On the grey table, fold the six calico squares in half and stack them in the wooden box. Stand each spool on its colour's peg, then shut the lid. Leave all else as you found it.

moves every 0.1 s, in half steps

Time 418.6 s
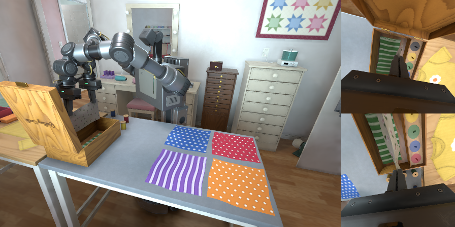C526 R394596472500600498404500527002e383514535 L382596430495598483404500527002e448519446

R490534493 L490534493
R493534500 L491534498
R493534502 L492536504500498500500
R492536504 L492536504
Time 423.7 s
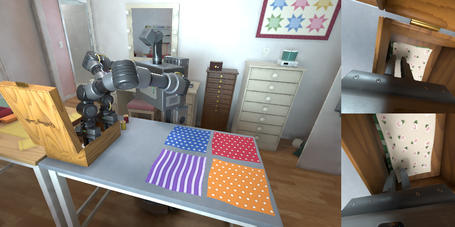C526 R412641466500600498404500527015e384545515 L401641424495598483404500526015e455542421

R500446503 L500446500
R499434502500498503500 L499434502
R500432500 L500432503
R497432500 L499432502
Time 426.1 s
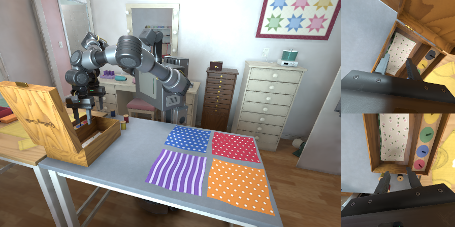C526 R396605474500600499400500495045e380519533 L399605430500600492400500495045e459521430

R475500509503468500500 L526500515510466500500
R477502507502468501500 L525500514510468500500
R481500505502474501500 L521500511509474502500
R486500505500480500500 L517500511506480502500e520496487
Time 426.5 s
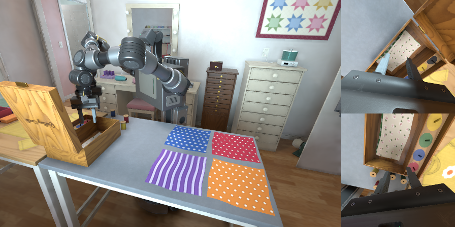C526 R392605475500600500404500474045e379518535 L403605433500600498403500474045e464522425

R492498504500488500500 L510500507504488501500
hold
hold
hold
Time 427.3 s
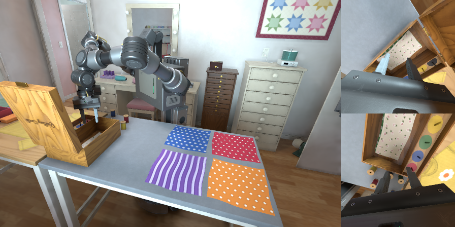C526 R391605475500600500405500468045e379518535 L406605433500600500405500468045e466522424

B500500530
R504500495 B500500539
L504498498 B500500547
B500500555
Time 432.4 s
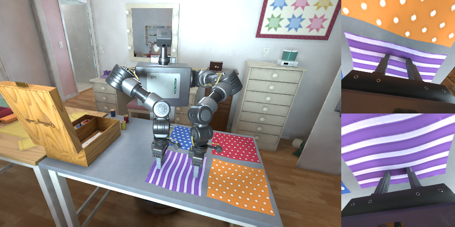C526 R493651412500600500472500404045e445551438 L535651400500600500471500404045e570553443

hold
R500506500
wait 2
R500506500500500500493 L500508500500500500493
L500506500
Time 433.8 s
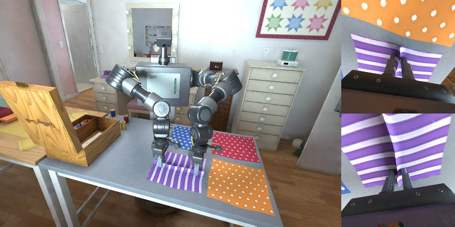C526 R493651412500600500472500404019e445551438 L535651400500600500471500404019e570553443

R500508500500500500493 L500508498
L500508500500500500495
R500506500500500502495
L500506498500500500497
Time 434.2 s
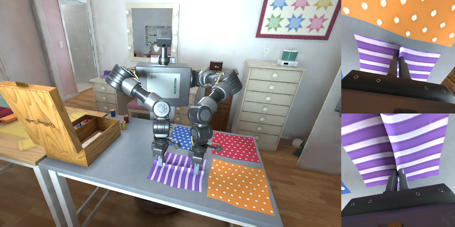C526 R493651413500600500472500404006e445551438 L535651400500600500471500404007e570553443

R498508498500500500497
L500508500
R498506498
L500508500502500500497
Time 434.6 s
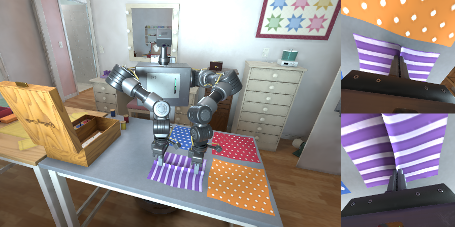C526 R493651413500600500472500404002e445551438 L535651400500600499471499404002e570553443

R498508498500500500497
hold
hold
R498506498
hold
hold
R498508498 L500506500
hold
L500508500
R498506498
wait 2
R498494498 L500494500
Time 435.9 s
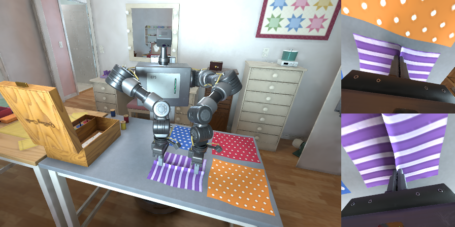C526 R493651413500600500472500404002e444551438 L535651400500600500471500404002e570553443

R500478498 L500480500
R500454500 L500456500
R500438502 L498438502
R500430502 L498430502
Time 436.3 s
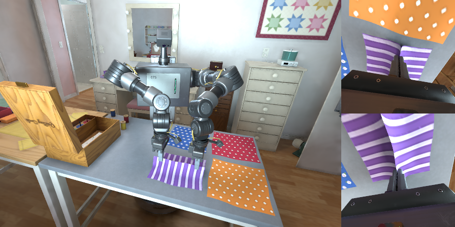C526 R493642412500600499472500404002e443546439 L535642400500600500471500404002e571549444

R500430500 L500430500
R502432500502500500500 L500432500
R500434500e503452518 L500432500
R500432500 L500432500
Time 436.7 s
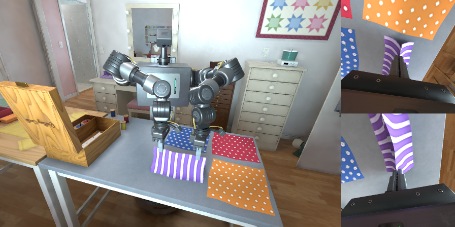C526 R493628412500600500472500404002e442537442 L535628400500600500472500404002e571540447

R500430502 L500432500
R500430502 L500430500e491452518
R500432502500502500500 L498432500500502500500
R500434508500508500500 L496432498498508498500
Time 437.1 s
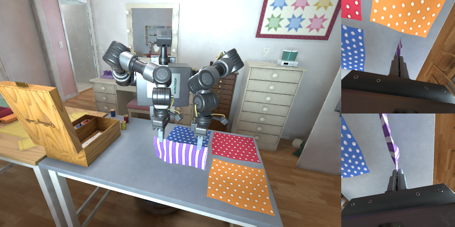C526 R493614413500600500471500404002e442527446 L535614400500600500470500404002e569531450

R499436516500514500500 L492436498498514496500
R501436524500520500500 L488436496498520494500
R499438530500526500500 L484438493496526492500
R502442536500532498500 L480442493496532490500
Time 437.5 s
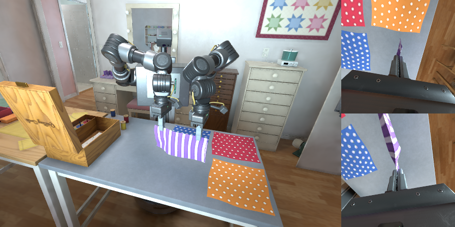C526 R493602417501600499457500410002e440520449 L532602399504600498456500410002e563523454

R504446538500534498500e485466521 L478446493494534490500
R504454538500536498500e491464524 L476454493494534492500
R506462536500536500500e493464526 L474462493494534492500
R508470536500534500500e495474520 L474470495494536492500
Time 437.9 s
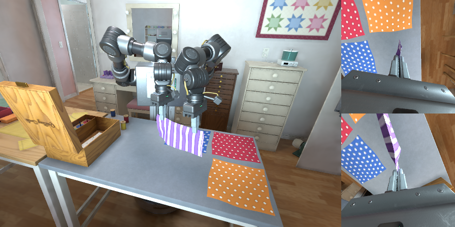C526 R494593425501600499436500423002e437513454 L527593397509599493436500423002e554517457

R509476534500534500500 L474476495492534492500
R507484528500528498500 L478484497494528494500
R507490520500520498500 L482490497494522496500
R504496510500512500500 L490494500
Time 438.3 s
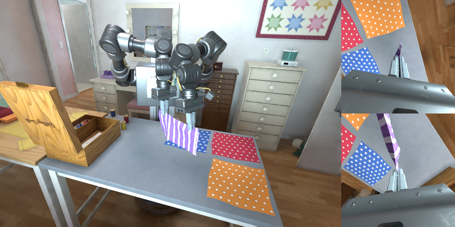C526 R495590430502600498423500436002e436511456 L523590397512598487423500436002e549514460

L496498500
hold
hold
hold
hold
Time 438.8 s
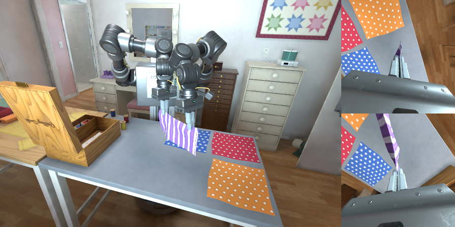C526 R495590430502600498422500437002e436511456 L523590397511598486423500436002e549514460

hold
Le508512490
L500500500500502500500e513522483
Le513526481
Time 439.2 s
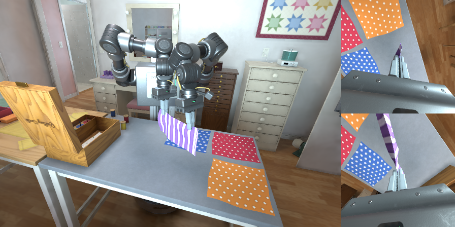C526 R495590430502600498423500437002e436511456 L523590397511598486423500437002e551516458

hold
hold
hold
hold
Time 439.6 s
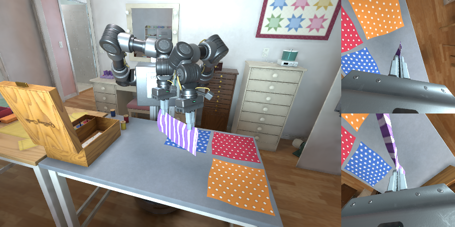C526 R495590430502600498423500437002e436511456 L523590397511598486422500437002e551518457

hold
hold
B500500498
R500498500 B500500490
B500500479
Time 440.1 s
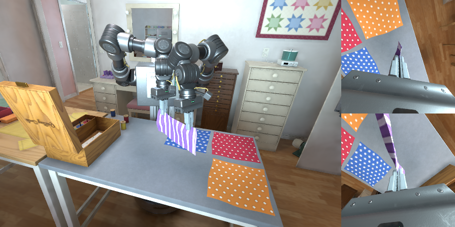C526 R494590430501600498421500438002e435511456 L520590396511598486421500438002e550518456

B500500469
R494500500 B500500459
L496500500 B500500451
B500500443
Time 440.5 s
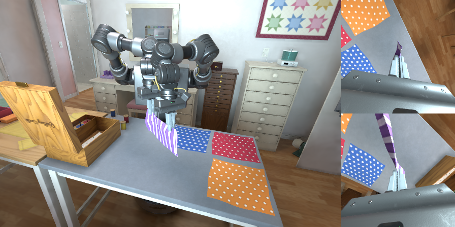C526 R477590431501600498414500449002e425511463 L500590393509598485414500449002e539518450

L498500500 B500500435
B500500430
B500500426
B500500423
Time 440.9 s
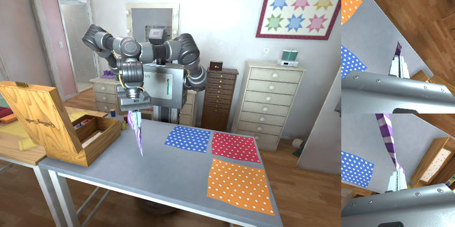C526 R452590436501600498405500469002e408511479 L465590395506598483405500469002e516518442

R499500502 L499498502 B500500422
B500500420
B500500422
B500500423
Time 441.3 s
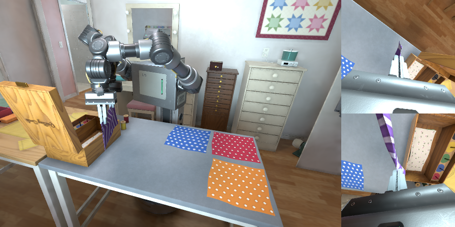C526 R426590449500600498400500493002e393511500 L429590405501598482400500493002e490518439

B500500427
B500500433
B500500440
B500500447
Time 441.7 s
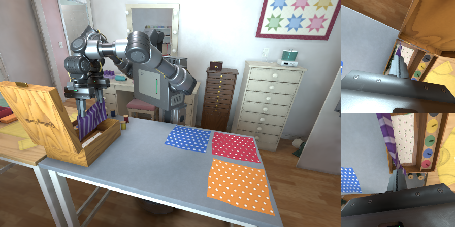C526 R407590464500600497401500513002e385511522 L401590421498598482401500513002e467518441

B500500455
L503500497 B500500463
R503500497 B500500474
B500500484
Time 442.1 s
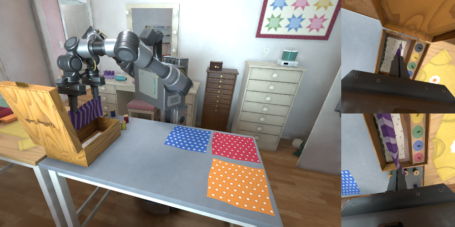C526 R398590472500600497403500523002e383511534 L389590430496598483403500523002e454518445

L505500497
hold
hold
hold
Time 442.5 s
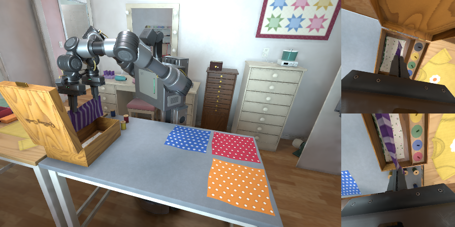C526 R398590473499600498403500523002e383511535 L389590430496598483403500523002e454517444

R500498500
hold
L500500500
hold
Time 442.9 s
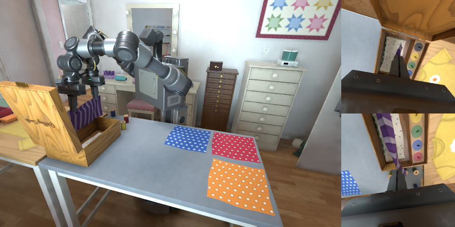C526 R398590472499600498403500523002e383511535 L389590430496598483403500523002e454517444

hold
hold
hold
hold
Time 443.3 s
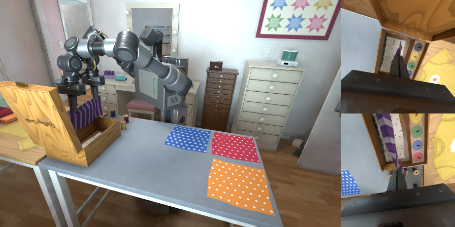C526 R398590472499600498403500523002e383511535 L389590430496598483403500523002e454518444

hold
hold
hold
hold
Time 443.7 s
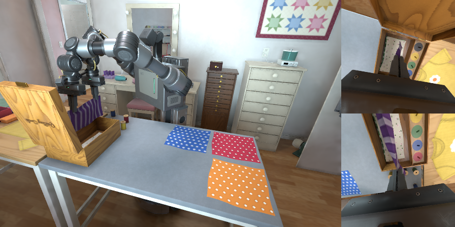C526 R398590472499600498403500523002e383511535 L389590430496598483403500523002e454518444

hold
hold
hold
hold
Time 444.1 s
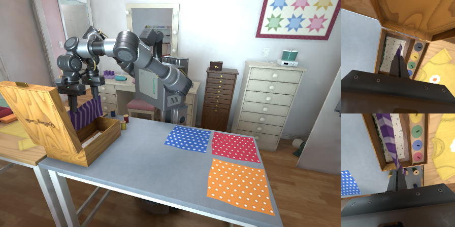C526 R398590472499600498403500523002e383511535 L389590430496598483403500523002e454518444

R496504499 L494504501
R491510498500502500500 L490510499500502500500e492502509
R486518498500504500500 L481518497500504500500e487504515
R483522499499504502500 L476522498500504500500
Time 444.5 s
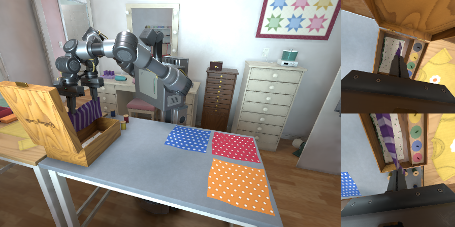C526 R397592472499600498403500525002e382512534 L386592430496598483403500525002e452518446

R481526497497504500500 L474524499500504500500
R481528497 L477526499
R484530500500502500500 L482528500
R487530500 L483532502500502500500
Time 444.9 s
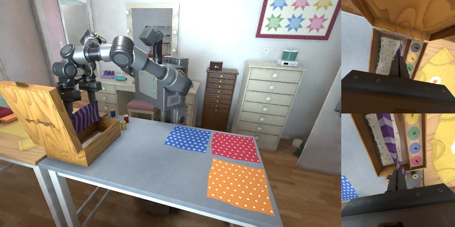C526 R393598472499600497403500526002e378516534 L382598430496598483403500526002e448522448

R492532501 L487532503
R492534504 L490532502
R492534504 L493534502
R493534502 L494534501
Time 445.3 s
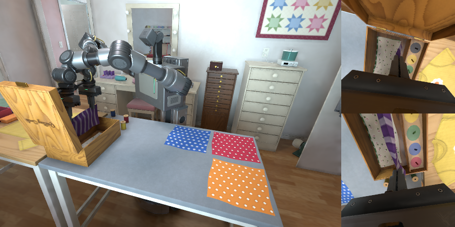C526 R391605472499600497403500526002e376520533 L380604430496598483404500527002e445527448

R493536502 L496536502
R493536502 L493534502
R492534504 L489534504
R489532504e489514501 L488534505
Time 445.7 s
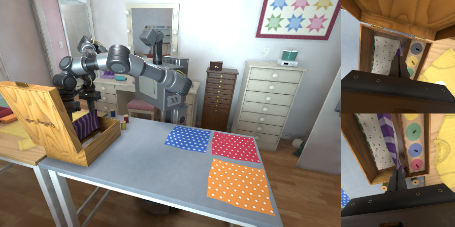C526 R390612473499600497403500526002e373525532 L378612431496599483404500527002e443531447

R486532504 L488532505
R486532504 L489532504
R493532502 L492532501
R500534500 L497536500
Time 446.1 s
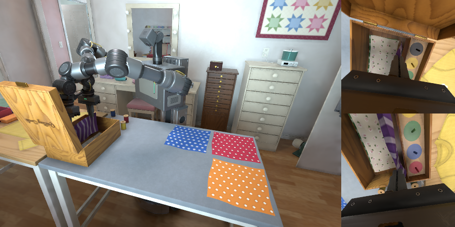C526 R388618473499600497403500526002e371528532 L376618431496598483404501527002e441536447

R507532498 L507532498
R515530497 L517528496
R522526495 L524526494
R526522493 L526524493
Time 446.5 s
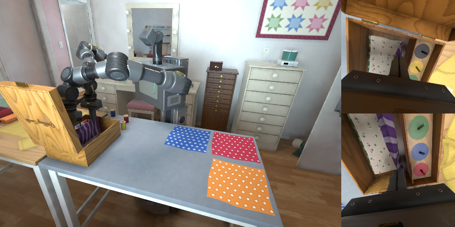C526 R391624472499600497403500526002e370532529 L379624430496598483404500526002e442538443

R528522492 L528522492
R528522492 L528520492
R528522492 L528520495
R529520493 L528520495
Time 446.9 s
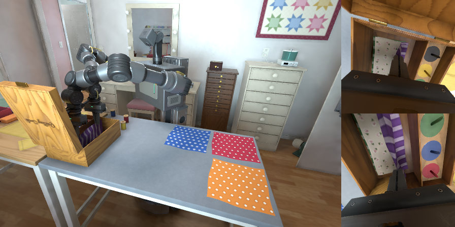C526 R396629471499600497403500526002e372536525 L385628429496598483404500527002e446539437

R529522493 L526522493
R528522492 L528524492
R526524493e511512483 L528524492
R526524493e514510483 L528524492
